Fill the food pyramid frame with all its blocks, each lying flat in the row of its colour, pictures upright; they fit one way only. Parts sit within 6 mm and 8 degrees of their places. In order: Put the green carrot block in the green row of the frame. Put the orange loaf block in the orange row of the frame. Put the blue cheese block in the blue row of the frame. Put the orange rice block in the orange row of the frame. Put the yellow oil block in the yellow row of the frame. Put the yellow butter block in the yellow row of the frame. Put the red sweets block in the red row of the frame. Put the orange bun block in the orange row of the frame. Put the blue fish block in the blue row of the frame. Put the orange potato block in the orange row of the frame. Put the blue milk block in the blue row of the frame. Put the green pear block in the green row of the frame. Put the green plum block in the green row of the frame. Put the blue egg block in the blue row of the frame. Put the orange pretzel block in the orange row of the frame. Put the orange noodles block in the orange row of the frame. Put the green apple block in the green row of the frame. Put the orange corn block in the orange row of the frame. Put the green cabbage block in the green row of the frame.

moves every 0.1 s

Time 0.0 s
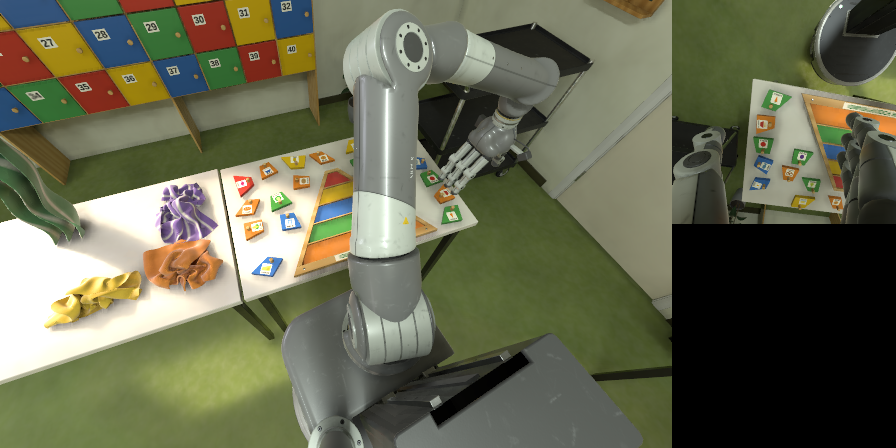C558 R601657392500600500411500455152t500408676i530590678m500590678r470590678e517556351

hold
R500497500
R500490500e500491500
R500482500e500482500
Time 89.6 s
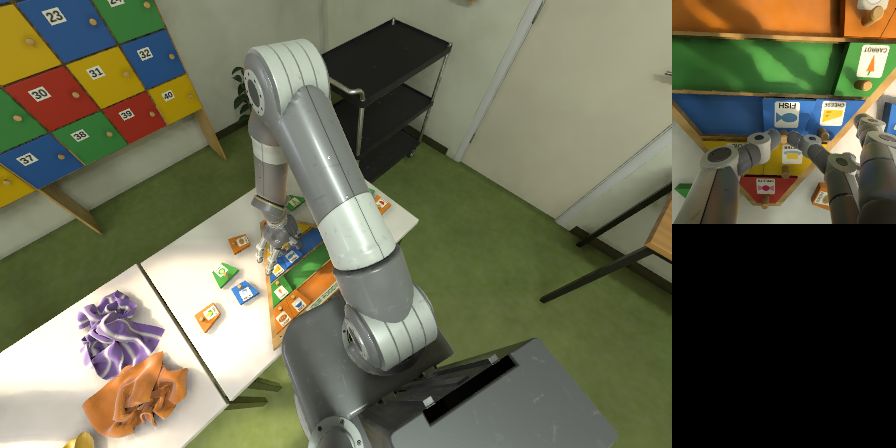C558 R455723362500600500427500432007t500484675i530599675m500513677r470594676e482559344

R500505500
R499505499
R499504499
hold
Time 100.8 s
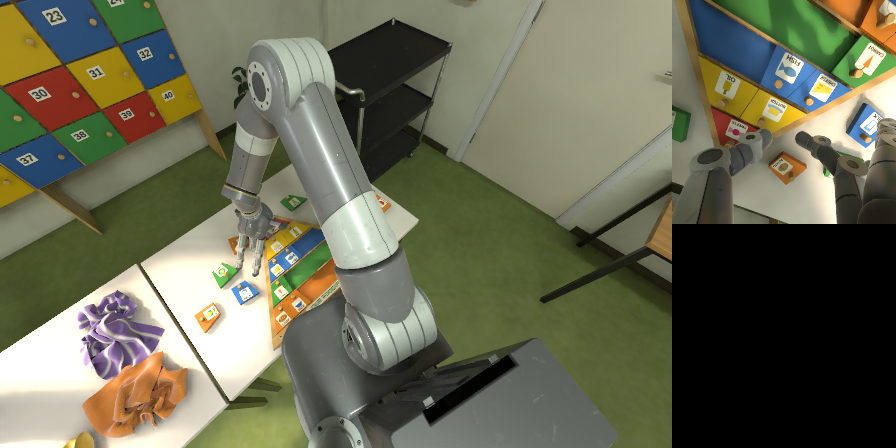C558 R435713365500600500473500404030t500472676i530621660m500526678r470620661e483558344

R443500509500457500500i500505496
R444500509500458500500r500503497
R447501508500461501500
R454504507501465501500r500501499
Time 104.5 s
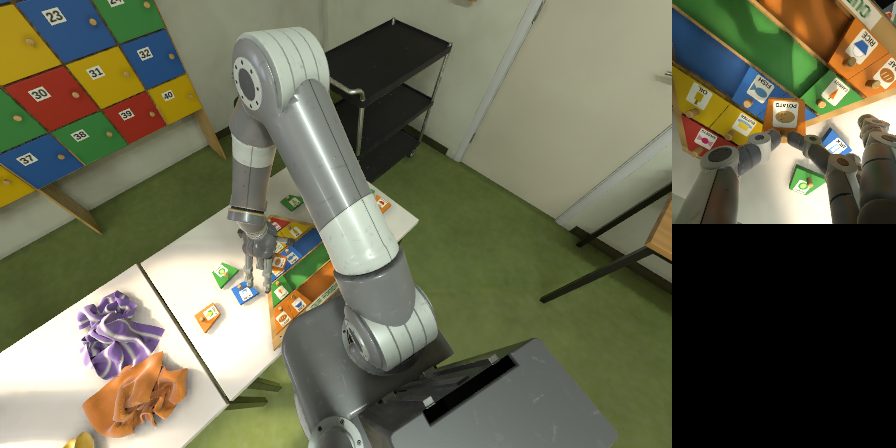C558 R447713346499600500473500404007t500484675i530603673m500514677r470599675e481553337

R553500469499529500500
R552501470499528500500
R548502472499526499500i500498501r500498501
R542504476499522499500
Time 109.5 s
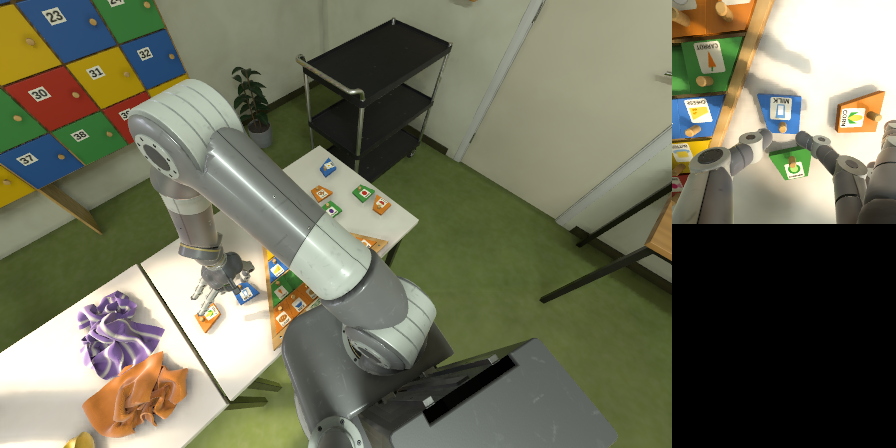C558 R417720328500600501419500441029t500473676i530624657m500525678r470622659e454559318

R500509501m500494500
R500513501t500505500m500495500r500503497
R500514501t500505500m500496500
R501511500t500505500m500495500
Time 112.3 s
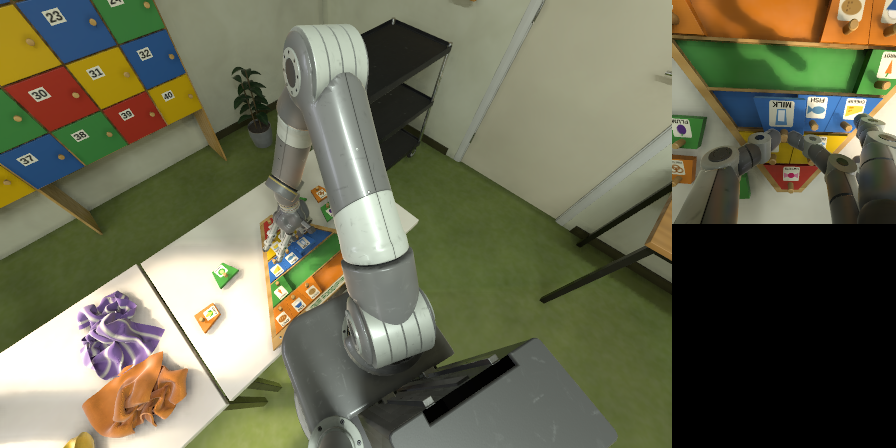C558 R464716371499600499428498431007t500484675i530599675m500514677r470608670e495555346

R504515504
R500512501
R500506500
hold
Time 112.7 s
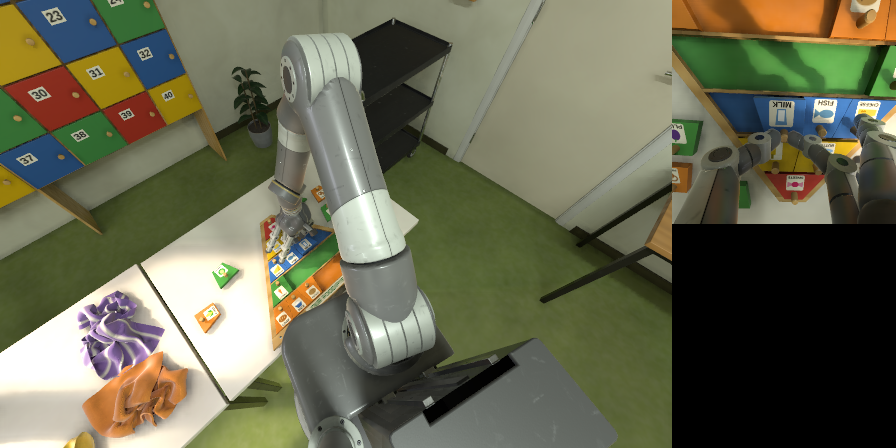C558 R465721372499600499428499431007t500484675i530599675m500514677r470608670e493559349

R500500500
hold
hold
R501501500501499500500
R501502500
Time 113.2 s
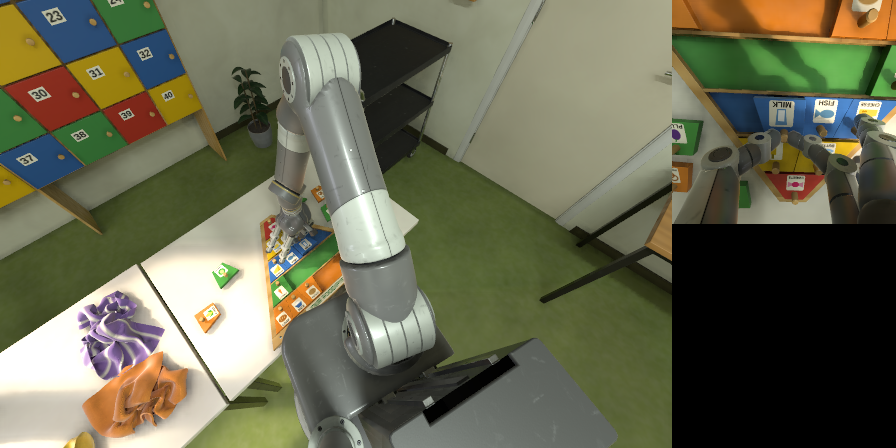C558 R465721372499600500428499431007t500484675i530599675m500514677r470608670e493559349

R501503500501500500500
R500504500
R500505500
R500505500
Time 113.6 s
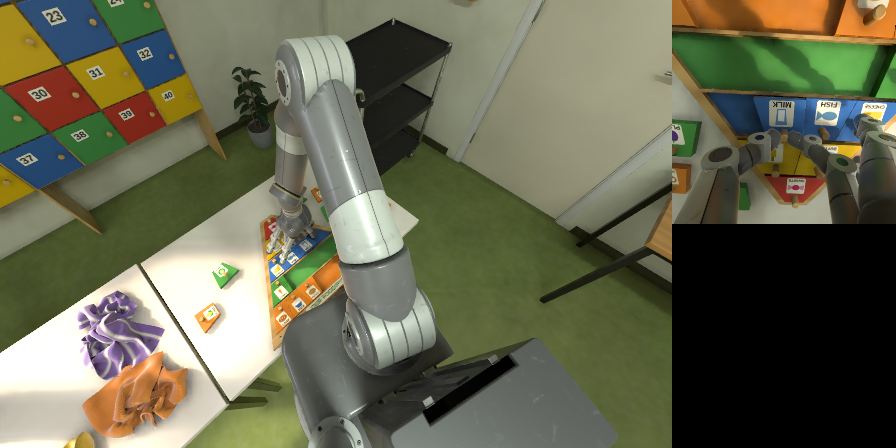C558 R465723372499600501428500431007t500484675i530599675m500514677r470608670e491560349

R500505500
R500505499
R500504499
hold
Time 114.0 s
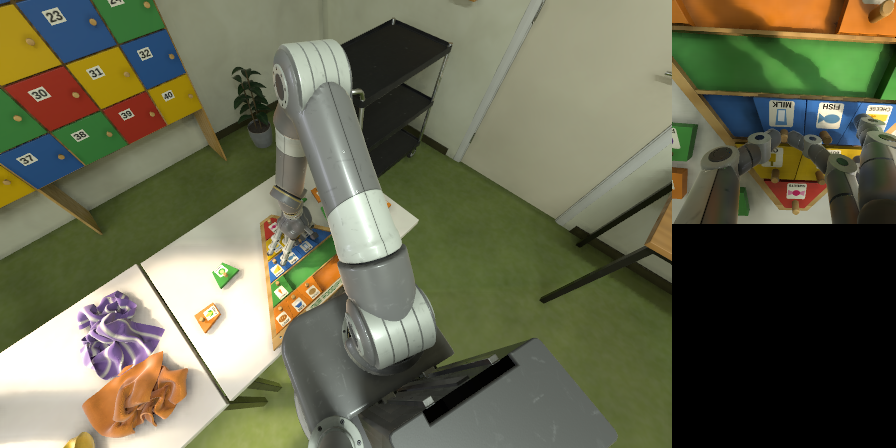C558 R466725371499600501428500431007t500484675i530599675m500514677r470608670e490562350

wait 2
Rt500512495m500480491
R500501500t500502499m500496499
Rt500499500m500501500
R500500500t500497500m500502500
R500495500t500497500m500503500
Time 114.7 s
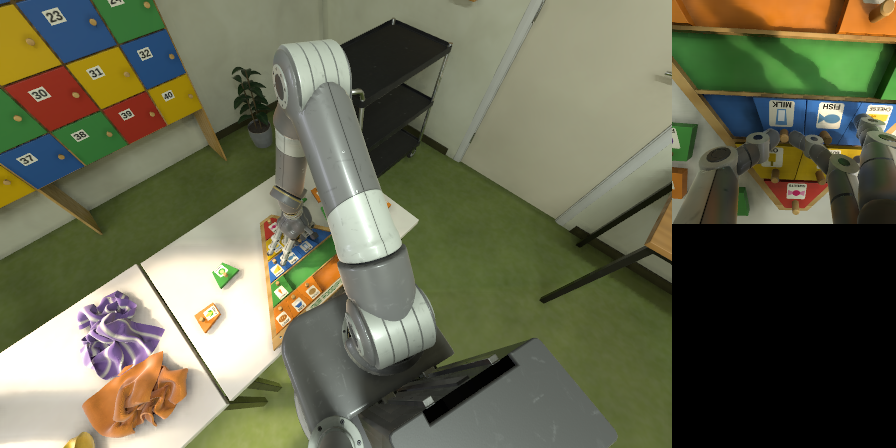C558 R466725371499600501428500431012t500481675i530599675m500516678r470608670e490562350

R499488501t500494500i500505497m500506500r500503498
R498481504t500491500i500514491m500509500r500509493
R497477511i500515491r500512491
R493479526i500515490
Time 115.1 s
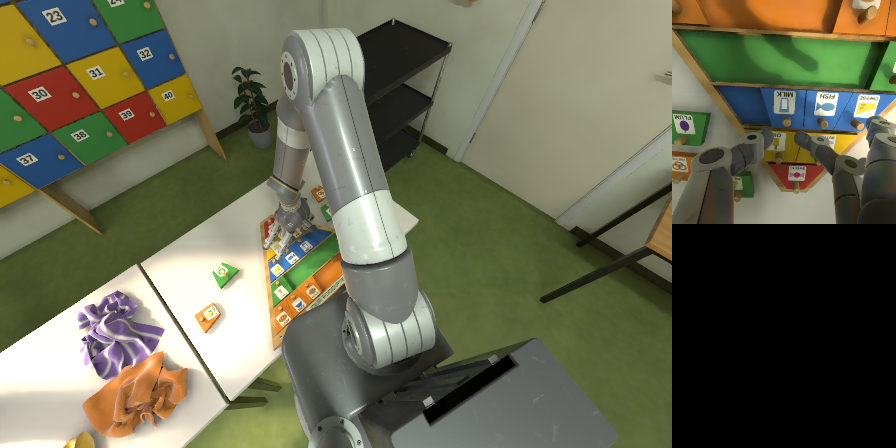C558 R464716375499600501428500431028t500474675i530613667m500524678r470616665e494557348

R487484541500499500500i500512490r500509493e512505508
R483492551i500507494e507516514
R481498555499499500500i500505496r500505496e503524519
R482500557i500506494
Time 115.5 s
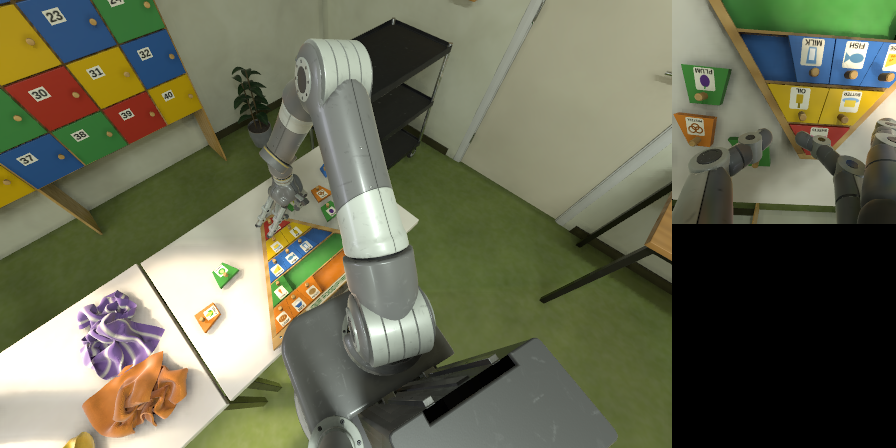C558 R457713398500600500429499430030t500472675i530620661m500525678r470622659e498563353

R482500557500499500500i500505496
R483501553501498500500i500504497r500502498
R485503546
R489509531
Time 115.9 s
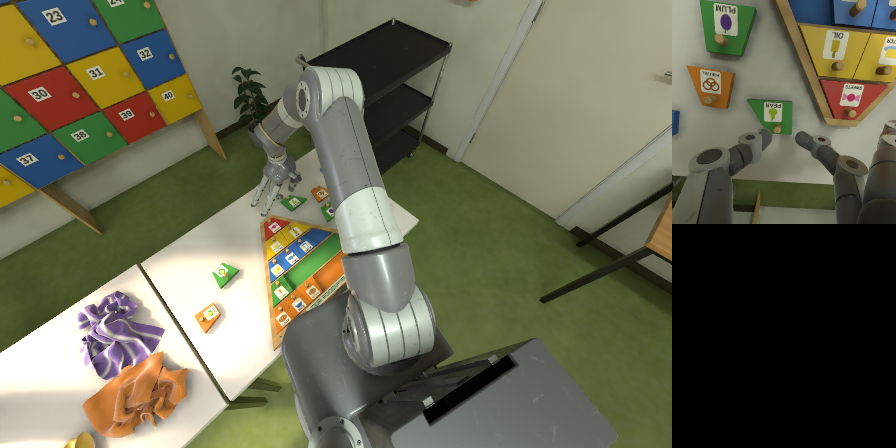C558 R450714419500600499430499428030t500472675i530624658m500525678r470625657e496577361

R494514516
R498514506
R499510502
R500506500
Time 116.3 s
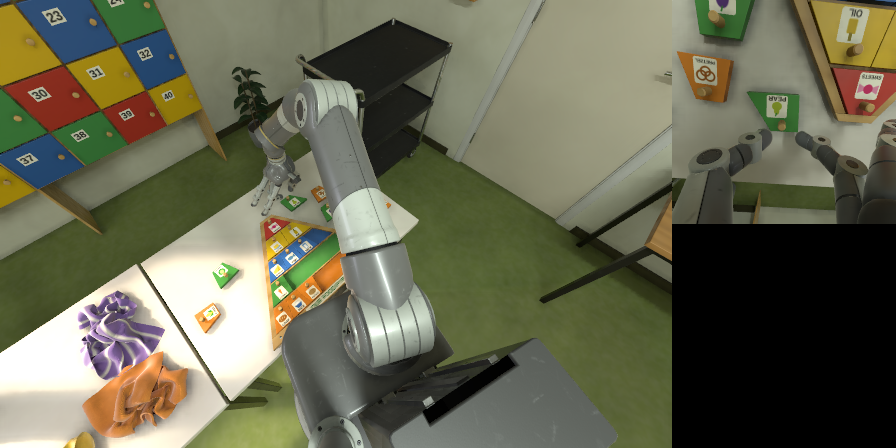C558 R449719422500600500430500428030t500472675i530623658m500525678r470625657e494584363

hold
hold
hold
R501505500t500503500m500496500
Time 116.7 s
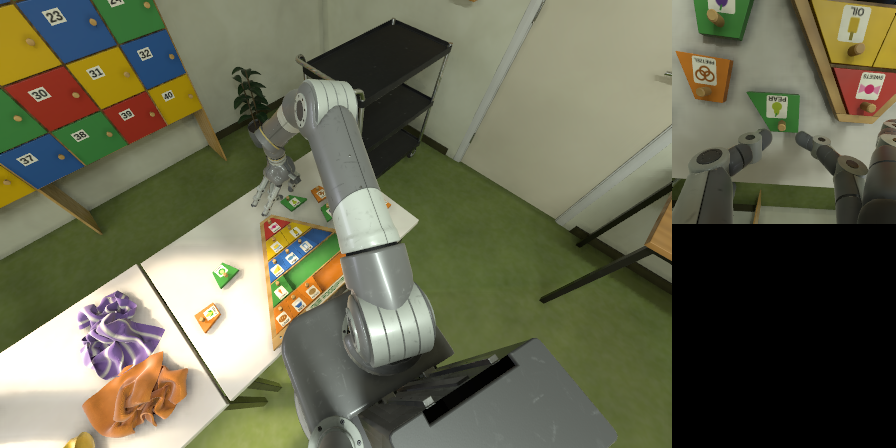C558 R449720422499600500430500428030t500472675i530623658m500525678r470625657e494585363

R502510500
R502514500t500504500m500496500
R501514500t500503500m500496500
R500511500t500503500m500496500
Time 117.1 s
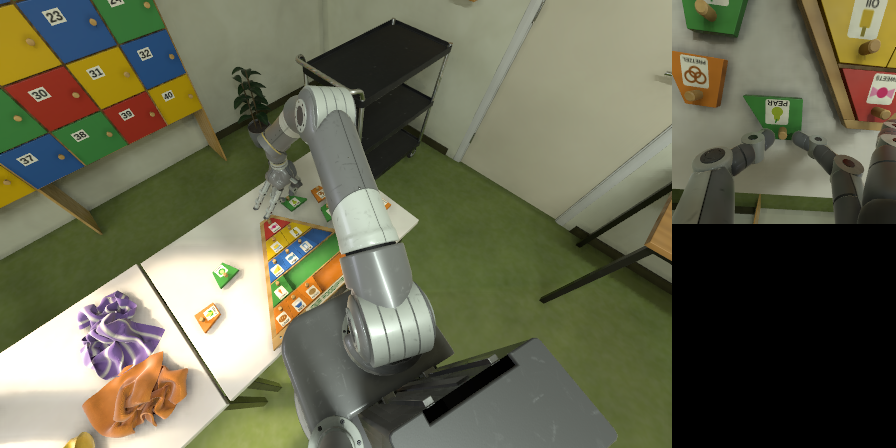C558 R449726422500600500430500428021t500476675i530623658m500520678r470625657e494588364

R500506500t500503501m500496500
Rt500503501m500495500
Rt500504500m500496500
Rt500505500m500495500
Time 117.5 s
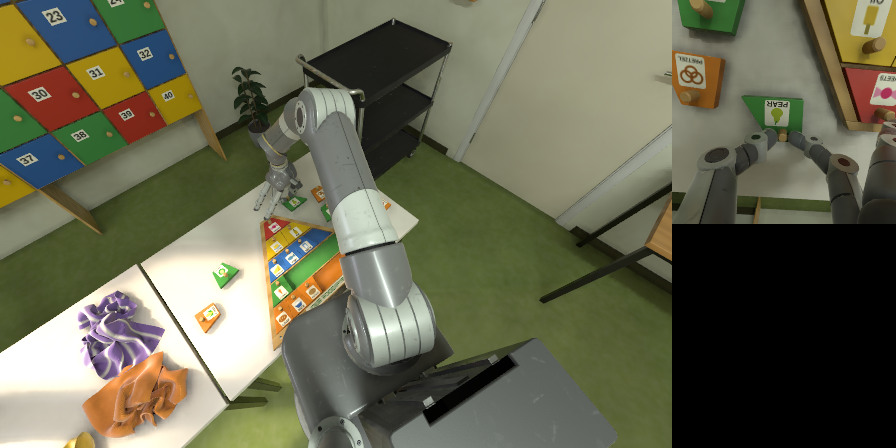C558 R449727422499600500430500428013t500479676i530623658m500515678r470625657e494589365

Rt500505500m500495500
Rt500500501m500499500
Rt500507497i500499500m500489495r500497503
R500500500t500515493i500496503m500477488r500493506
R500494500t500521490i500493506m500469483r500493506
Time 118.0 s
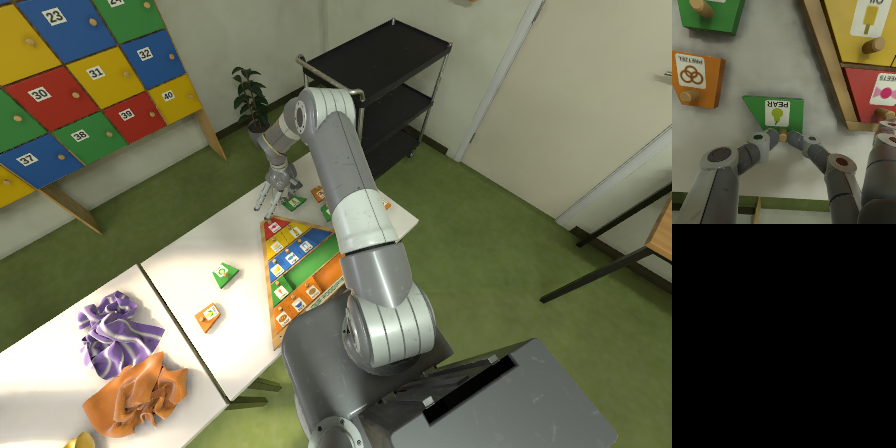C558 R449726422499600500430500428008t500482676i530620661m500513677r470622659e494589365

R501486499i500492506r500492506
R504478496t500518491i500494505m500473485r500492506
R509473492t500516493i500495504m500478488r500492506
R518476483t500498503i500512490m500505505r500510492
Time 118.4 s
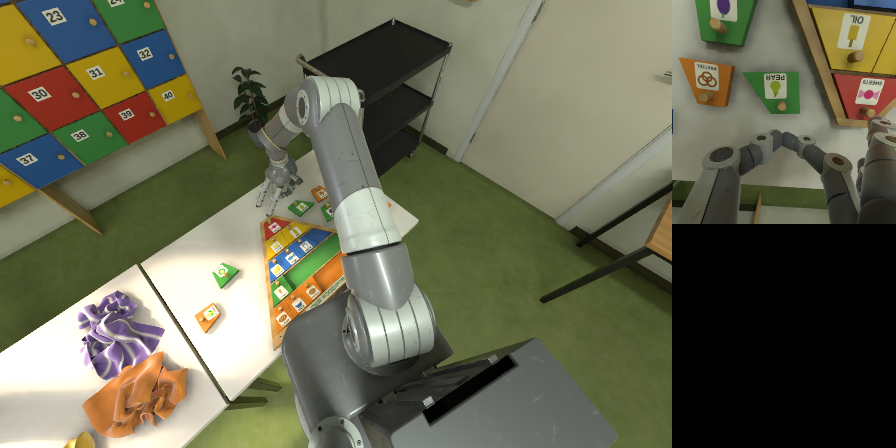C558 R451718420499600501430500428000t500487673i530612668m500505674r470613667e496581363

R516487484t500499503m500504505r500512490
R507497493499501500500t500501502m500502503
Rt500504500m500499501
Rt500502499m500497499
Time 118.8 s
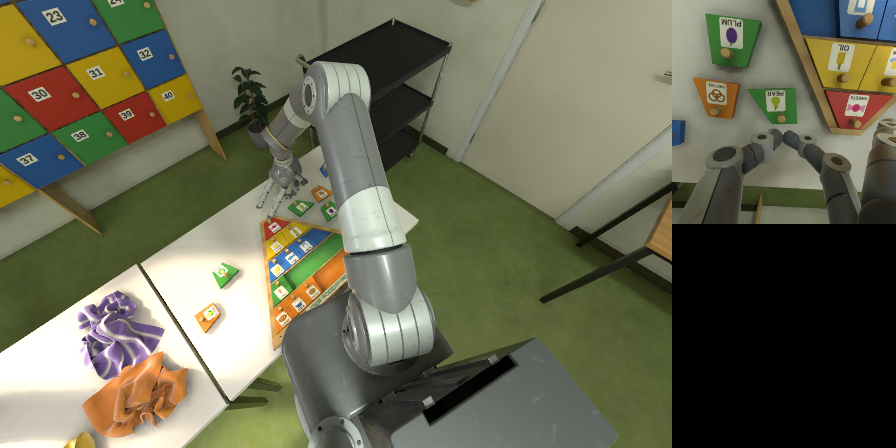C558 R456715416499600500430500429000t500487676i530621660m500508678r470624657e499575361

Rt500510496i500501499m500484493r500496503
Rt500516493i500499500m500475487r500493506
R500500500t500511494i500500499m500482490r500495504
R500499500t500498498i500504496m500500497r500501500
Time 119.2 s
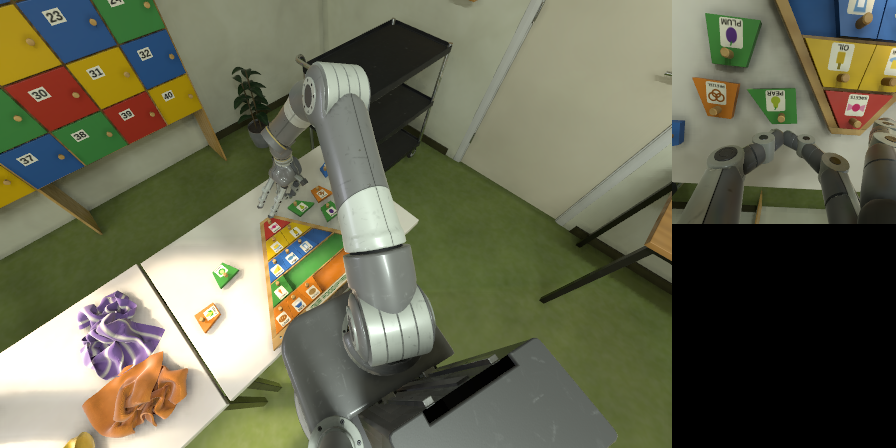C558 R455715416499600500430500429000t500489675i530617664m500506677r470619661e499576361

R501497500t500485500i500503497m500517500r500505496
R501496499500499500500t500483501i500504497m500521502r500505496
R503498498500497500500m500518502
R505500497500495500500i500505495m500509501r500503497
